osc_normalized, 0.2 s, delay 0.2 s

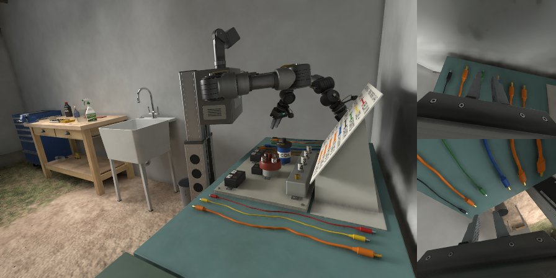R 323 170 918, -35 29 -89, -62 -78 0, 29. L 740 64 921, 63 -17 -76, -26 -97 0, 22. Base. Camera 338 -1223 1237, -30 92 -26, 95 28 -9

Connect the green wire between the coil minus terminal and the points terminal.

[0.002, 0.000, -0.082, 0.000, 0.000, 0.000, 0.47, 0.002, 0.000, -0.078, 0.000, 0.000, 0.000, 0.60, 0.000, 0.000, 0.000]
